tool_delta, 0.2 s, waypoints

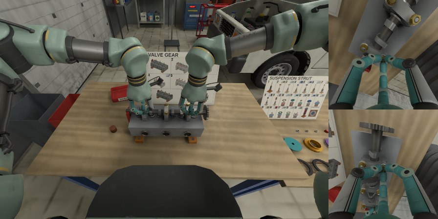R 109 398 348, 0 100 0, -37 0 -93, 8, tips 0 -12 146, 11 6 147, -10 6 147. L -91 398 351, 0 100 0, 89 0 -45, 8, tips 0 12 146, 11 -6 146, -10 -6 147. Base. Head 0 48. Camera 1415, 0 75 67, 100 0 0

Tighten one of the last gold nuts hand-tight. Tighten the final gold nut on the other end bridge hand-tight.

R500500499500500565492t500509495i488494493m513492492 L500500500501501565492t500491495i489507493m514507492 B500500500 E500499
